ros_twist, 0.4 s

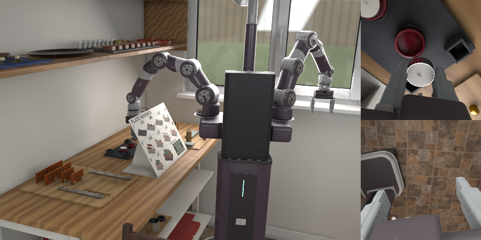R 303 -451 236, 0 0 -100, 0 -100 0, 94. L 180 598 72, 0 -1 -100, 93 36 0, 36. Base. Camera -1830 148 717, 96 9 -26, 10 -99 2

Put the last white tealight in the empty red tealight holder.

right_twist: {linear: {x: -0.001, y: 0.001, z: 0.001}, angular: {x: 0.00, y: 0.00, z: 0.00}}
right_gripper: {position: 0.094}
left_twist: {linear: {x: -0.056, y: 0.028, z: -0.027}, angular: {x: 0.02, y: -0.01, z: 0.04}}
left_gripper: {position: 0.028}
cmd_vel: {linear: {x: 0.000, y: 0.000}, angular: {z: 0.000}}
